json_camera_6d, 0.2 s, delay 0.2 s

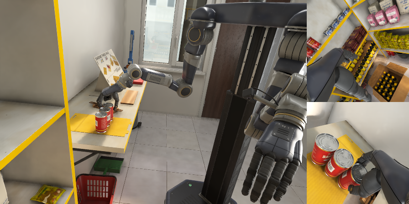R -239 31 992, -18 91 36, -97 -10 -23, 50, tips 16 13 125, 24 78 126, 6 77 126, -10 43 56, -22 42 51. L 225 172 418, -20 94 26, 62 -8 78, 96, tips 15 12 123, 21 -106 124, 4 -106 125, -13 -107 122, -28 -104 102. Camera 1348, 9 -92 -39
{"right": {"position": [-0.239, 0.031, 0.992], "rotation": [0.171, 0.394, -0.903, -0.969, -0.098, -0.226], "gripper": 0.050, "thumb": [0.016, 0.013, 0.125], "index": [0.024, 0.078, 0.126], "middle": [0.006, 0.077, 0.126], "ring": [-0.010, 0.043, 0.056], "little": [-0.022, 0.042, 0.051]}, "left": {"position": [0.225, 0.172, 0.418], "rotation": [-0.756, -0.318, 0.573, 0.623, -0.080, 0.778], "gripper": 0.096, "thumb": [0.015, 0.012, 0.123], "index": [0.021, -0.106, 0.124], "middle": [0.004, -0.106, 0.125], "ring": [-0.013, -0.107, 0.122], "little": [-0.028, -0.104, 0.102]}}

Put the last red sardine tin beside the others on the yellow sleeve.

{"right": {"position": [-0.239, 0.032, 0.992], "rotation": [0.172, 0.393, -0.903, -0.969, -0.095, -0.226], "gripper": 0.060, "thumb": [0.016, 0.009, 0.125], "index": [0.024, 0.083, 0.126], "middle": [0.006, 0.083, 0.125], "ring": [-0.010, 0.041, 0.060], "little": [-0.022, 0.040, 0.054]}, "left": {"position": [0.225, 0.172, 0.418], "rotation": [-0.756, -0.317, 0.572, 0.623, -0.081, 0.778], "gripper": 0.096, "thumb": [0.015, 0.012, 0.123], "index": [0.021, -0.106, 0.124], "middle": [0.004, -0.106, 0.125], "ring": [-0.013, -0.107, 0.122], "little": [-0.028, -0.104, 0.102]}}
